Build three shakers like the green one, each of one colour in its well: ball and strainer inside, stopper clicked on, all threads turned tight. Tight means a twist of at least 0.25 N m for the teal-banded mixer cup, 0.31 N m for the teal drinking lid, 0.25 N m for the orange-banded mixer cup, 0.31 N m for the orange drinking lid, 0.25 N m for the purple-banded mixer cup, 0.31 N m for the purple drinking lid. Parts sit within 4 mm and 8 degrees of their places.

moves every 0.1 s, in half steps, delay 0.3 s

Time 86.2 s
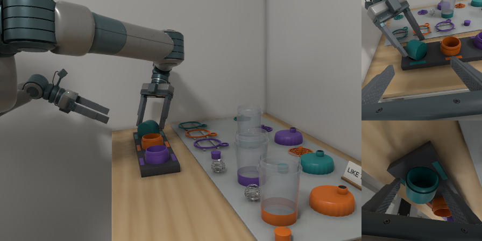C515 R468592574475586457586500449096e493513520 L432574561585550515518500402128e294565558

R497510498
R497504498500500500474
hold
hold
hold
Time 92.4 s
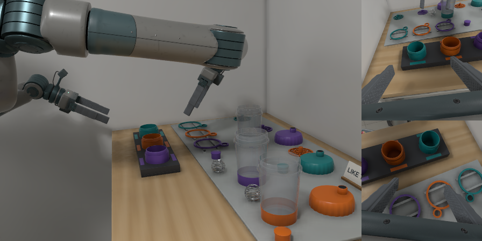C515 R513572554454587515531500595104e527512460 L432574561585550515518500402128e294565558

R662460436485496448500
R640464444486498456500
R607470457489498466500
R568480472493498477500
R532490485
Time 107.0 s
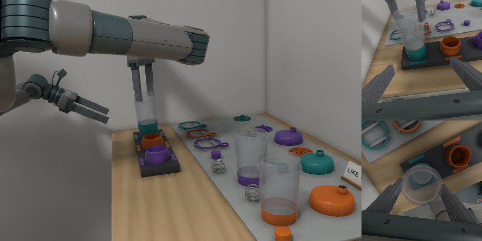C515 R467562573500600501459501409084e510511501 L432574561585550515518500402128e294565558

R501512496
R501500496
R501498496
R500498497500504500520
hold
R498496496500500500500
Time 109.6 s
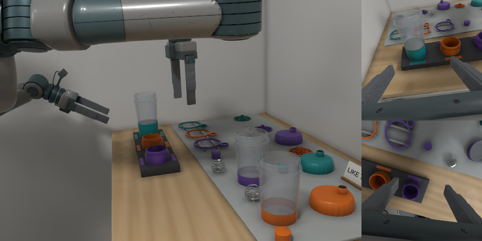C515 R505553502499600501537501407104e529493425 L432574561585550515517500402128e294565558

R582510346500448500500
R582512346498446499500e421460370
R582512346498446499500e418468381
R581512347498446499500e422478399
R579512346500448500500
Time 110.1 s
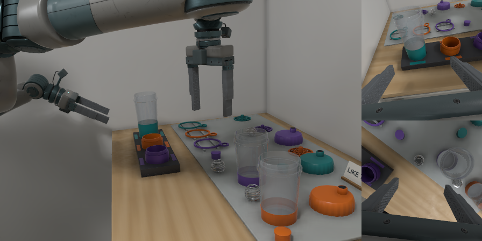C515 R522555470499600500568501427104e516482388 L432574561585550515517500402128e294565558

R579512346501448498500
R579512349500448497500e435492434
R576512356500452497500
R560510384498460499500
R542508416498472499500
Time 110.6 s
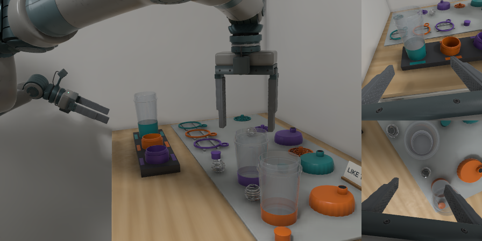C515 R541559435499600501592501461104e496476364 L432574561585550515517500402128e294565558

R522504452498482499500
hold
hold
hold
hold
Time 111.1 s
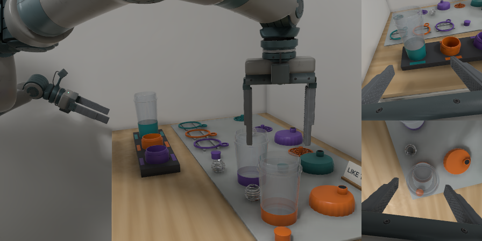C515 R550561419499600500598501480104e491476359 L432574561585550515517500402128e294565558

R497518500
R499538502
R499552502e511520506
R500554500
R498542499
R497524498
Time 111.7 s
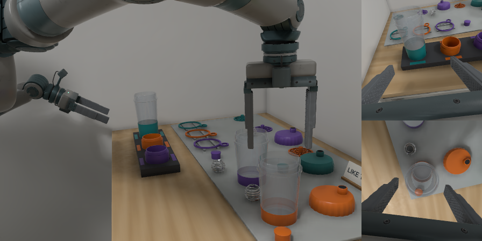C515 R550564418500600500598500481104e491477360 L432574561585550515518500402128e294565558

R497510498
R497502498500500500460
R497498500500500500460
R497498500500500500460
R498498499500500500490
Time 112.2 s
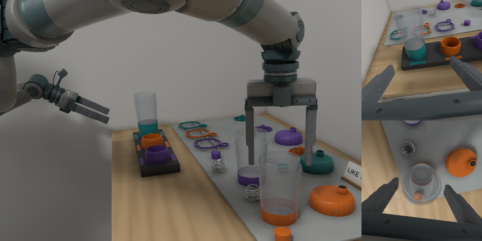C515 R550572418500600500598500481104e493479360 L432574561585550515517500402128e294565558

R498494499501500498490
R496478499501500498490
R491456505500494500500
R468428525500472500500
R440410552500444500500e492484497
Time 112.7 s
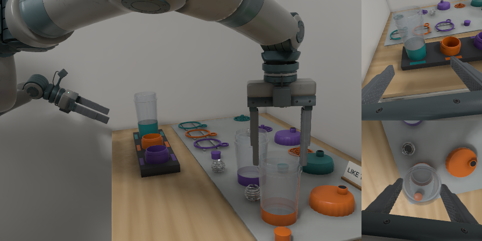C515 R550572418500600500598500481085e492479360 L432574561585550515518500402128e294565558

R410414580500412500500e500490503
R391430601500392500500e515498514
R383450614499378502500e534504529
R380464622500372503500e550512544
R382476629500368503500e568516566
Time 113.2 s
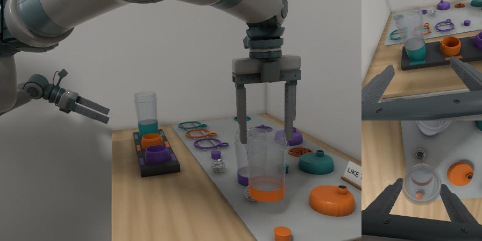C515 R540557428501600500599499515085e491476360 L432574561585550515518500402128e294565558

R383482634500366503500e583522585
R385488638502366501500e595532609
R388492641502366501500
R394494643502366501500
R397496645502366501500
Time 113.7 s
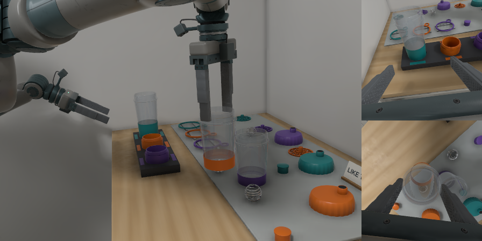C515 R519551452500600499555500583085e501478369 L432574561585550515518500402128e294565558

R402500649499366502500
R405502652500366500500
R411504654502366501500
R415506655502366501500
R420506655502368501500e510546718
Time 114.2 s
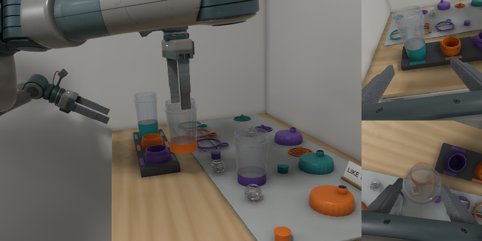C515 R498550482500600500462500593085e523486401 L432574561585550515518500402128e294565557

R423508658502368501500e492538712
R431508657503374500500
R439508647503382500500
R452508617503406500500
R466506583503432500500
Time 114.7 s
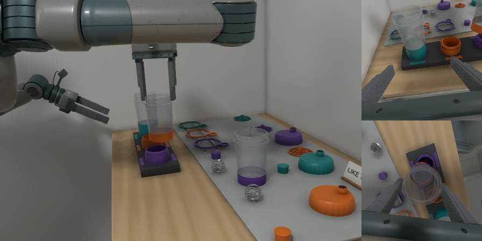C515 R482552515499600499402500521085e530497447 L432574561585550515518500402128e294565557

R482502546503462500500
R492498519501482498500
hold
hold
hold
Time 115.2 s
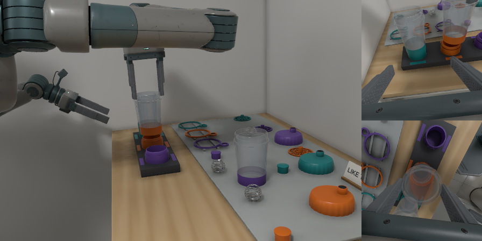C515 R473554539500600500409500457085e525501474 L432574561585550515518500402128e294565558

hold
hold
R497508498500494500500
R497520498500490500500
R497530498
R498532499500500500500
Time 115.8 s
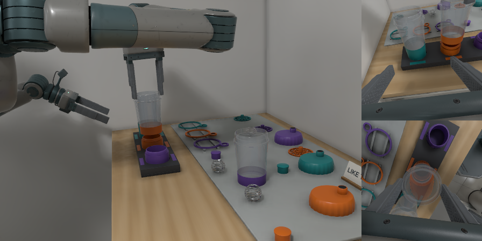C515 R473554540500600500410500455085e525502474 L432574561585550515518500402128e294565558

R498522499500528500500
R497510500502562501500
R497506498500600500500e500502500
R497506498500626500500
R498506496500642500500
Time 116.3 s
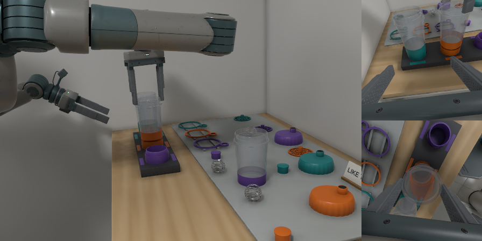C515 R473559540500600500408500460085e525504474 L432574561585550515518500402128e294565558

R498506496500648500500
R500506497500650500500
R498506496500650500500
R498506496500650500500e499506502
R498506496500650500500
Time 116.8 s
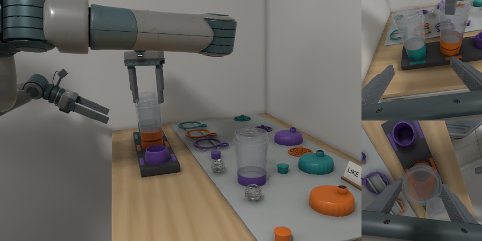C515 R473559540500600500418500558085e525505474 L432574561585550515518500402128e294565558

R497506498500650500500
R497506498500650500500
R497506498500650500500
R497506498502650501500
R497506498500652500500e499504502
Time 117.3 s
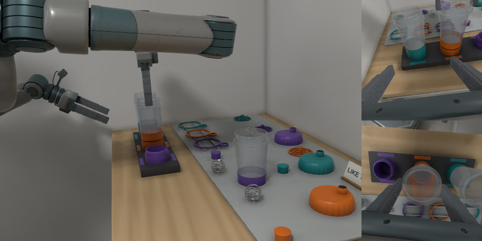C515 R473559540500600500512500599085e524506474 L432574561585550515518500402128e294565558

R497506498500652500500
R497506498500650500500
R497506498500650500500
R497506498500650500500
R497506498500650500500
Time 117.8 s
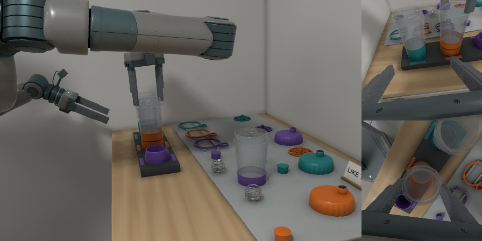C515 R473560540500600500589500546085e524506474 L432574561585550515518500402128e294565558

R497506498500650500500
R497506498500650500500e496504505
R496506499500652500500
R496506499500652500500
R496506499500650500500
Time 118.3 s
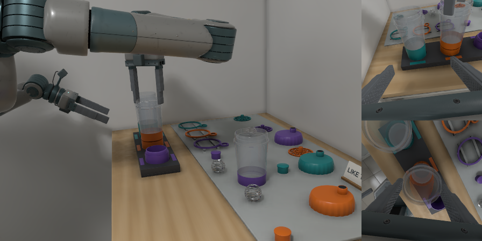C515 R473560540500600500576500436085e524508474 L432574561585550515518500402128e294565558

R497506498500648500500
R497506498500634500500
R497506498500612500500
R496506499500574500500
hold
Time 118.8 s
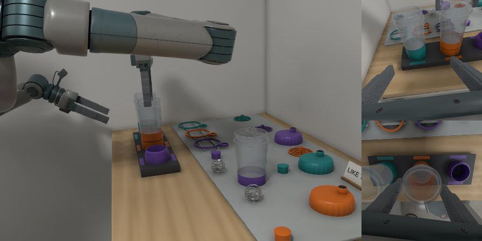C515 R473560540500600500481500402085e524510474 L432574561585550515517500402128e294565558

hold
hold
hold
hold
R497500498500500500519
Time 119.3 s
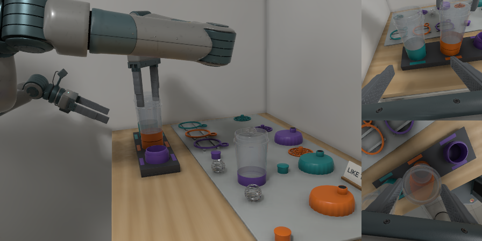C515 R473560540500600500451500413085e524510474 L432574561585550515517500402128e294565558

R497496498500496500500
R498492499500472500500
R498492499500444500500
R497494498500410500500e502492501
R497498498500384500500
R498498499500368500500
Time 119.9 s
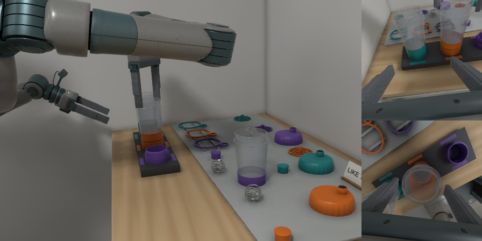C515 R473560540500600500459500409104e524510474 L432574561585550515518500402128e294565558

R497498500500362500500
R497498500500362500500
R496498499500360500500e503494500
R497498498502360501500
R498498499502360501500
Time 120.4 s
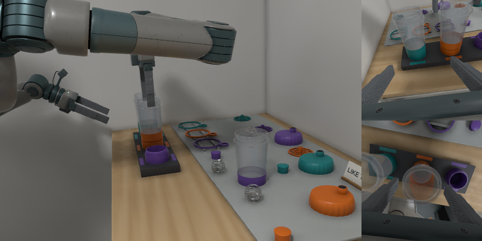C515 R473560540500600499532500405104e524509474 L432574561585550515518500402128e294565558

R498500499500360500500
R498498499500360500500
R497498498500360500500
R497498498502360501500e500494500
R497498498502360501500
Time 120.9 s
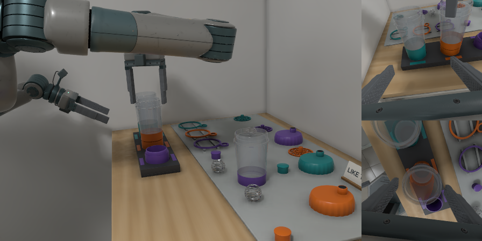C515 R473560540500600500597500477104e524508474 L432574561585550515517500402128e294565557

R498498499500360500500
R498500499500360500500
R497500500500360500500
R497498500500360500500e502494501
R497498498500360500500
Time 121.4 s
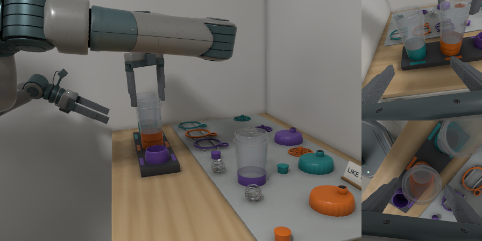C515 R473560539500600500571500570104e524507474 L432574561585550515518500402128e294565557

R497498498500362500500
R497498498500364500500
R498498499500378500500
R498498499500398500460
R498498499500434500460
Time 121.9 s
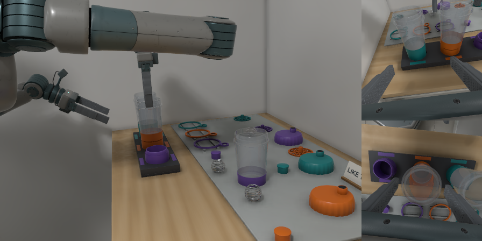C515 R473560540500600500478500598104e524506474 L432574561585550515518500402128e294565557

R497498498500466500460
R497498498500488500490
R497498498500502500490
R497502498500530500490
R497506498500562500500e499502502
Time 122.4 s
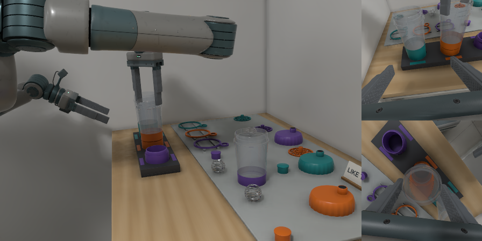C515 R473560540500600500423500564084e524506474 L432574561585550515518500402128e294565557

R497510500500596500500
R498512499500622500500
R498512499500638500500
R498512499500646500500
R498512499500648500500e498508503
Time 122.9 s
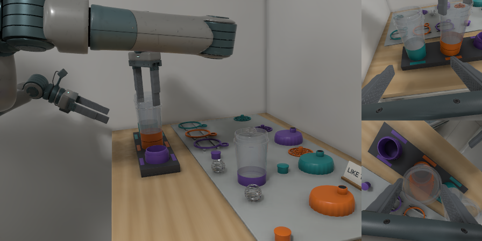C515 R473560539500600500443500582084e525506473 L432574561585550515518500402128e294565557

R498512499500650500500
R498514499500650500500
R498514499500650500500
R498514499500648500500
R498514499500648500500
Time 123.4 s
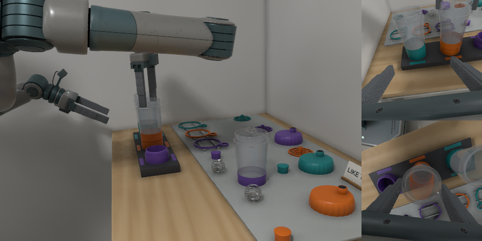C515 R473560539500600500540500591084e524507473 L432574561585550515518500402128e294565557

R498516499500648500500e498514499
R498520499500650500500e497512500
R498524499500650500500e497514500
R498528499500650500500e496516502
R498532499499648502500
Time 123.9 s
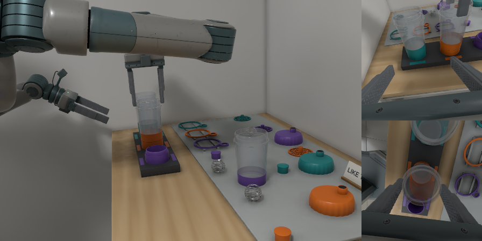C515 R473561539500600500600500509084e524509474 L432574561585550515518500402128e294565558

R498532499499648502500
R498530499499648502500
R498530499499646502500
R498528499499632502500
R498528499499612502500
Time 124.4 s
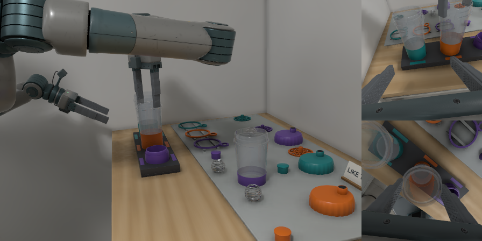C515 R473562540500600500556500417084e524510474 L432574561585550515518500402128e294565558

R497528500502576501500
R497528500500544500500
hold
hold
hold
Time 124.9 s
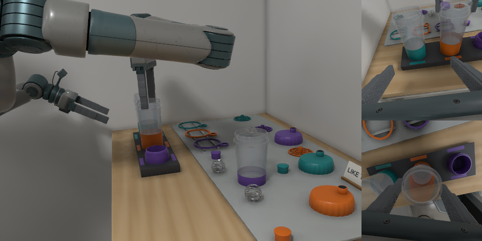C515 R473562539500600500473500404084e523512474 L432574561585550515517500402128e294565558

hold
R498512499
R501500498500504500500
R501498498
R500498497500502500520
hold
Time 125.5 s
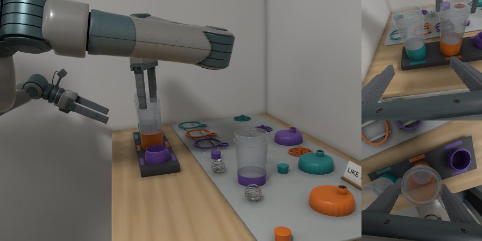C515 R473562540500600500468500405084e523513474 L432574561585550515518500402128e294565558

hold
hold
R498494499
R497478500e502486504
R502458494500496500500e507462501
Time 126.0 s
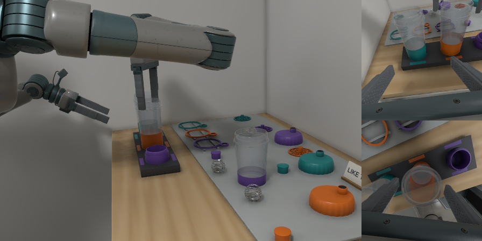C515 R473562539500600500467500406104e523512474 L432574561585550515518500402128e294565558

R529448466500480500500e521442463
R562450434500460500500
R592464402500444500500
R611480383500434500500
R620492375500428500500
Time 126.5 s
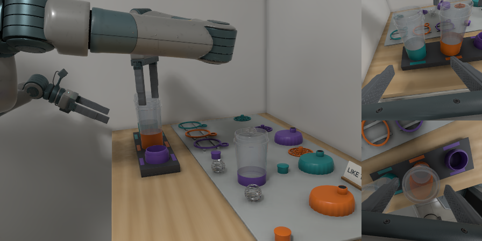C515 R474557538500600500470500405104e525507472 L432574561585550515517500402128e294565558

R621498374500426500500
R621502374500426500500
R619504372500426500500
R619506372498424499500
R622508372500424497500
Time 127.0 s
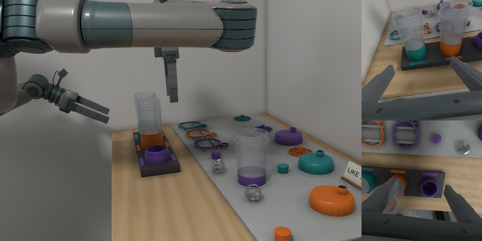C515 R499553513499600500521500402104e530496430 L433574561585550515517500402128e294565558

R622512372500424497500
R622514372501426498500
R619518377501426498500
R611520383501430498500
R588522406500444497500e469474445
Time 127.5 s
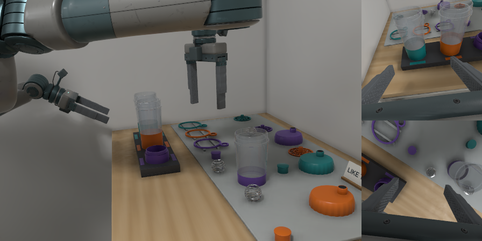C515 R522555489499600500564500423104e524486404 L432574561585550515517500402128e294565558

R562522434500458497500e482492468
R533516465e493500487
R514508483498488499500
hold
hold
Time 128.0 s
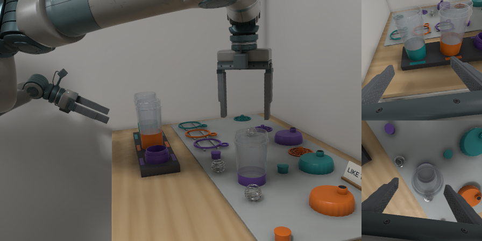C515 R543559467499600501591501459104e515478387 L432574561585550515517500402128e294565558

hold
hold
R499518502
R498538503
R499554502
R497556500
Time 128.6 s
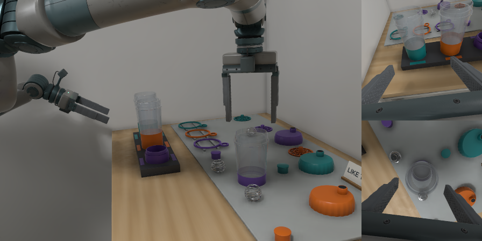C515 R545561465500600500593500464104e515478387 L432574561585550515518500402128e294565558

R498542499
R496524499
hold
R497502498500500500460
R498498499500500500460
